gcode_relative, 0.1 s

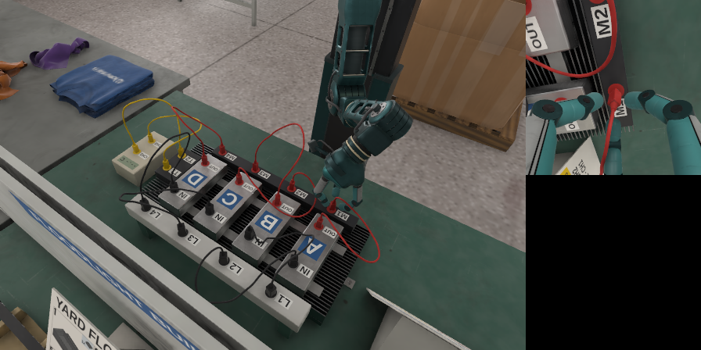R 381 159 136, 0 0 -100, -76 65 0, 29, tips 0 -22 153, 20 12 152, -20 11 153. Base. Camera 902 279 769, -57 -36 -74, -56 83 3

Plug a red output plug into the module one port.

G91 G1 X0.0 Y0.0 Z0.0 A0.0 B0.0 C0.0 S20.1
M100 (thumb) 0.0 2.0 0.0
M100 (index) -2.0 -2.0 0.0
M100 (middle) 2.0 -1.0 0.0
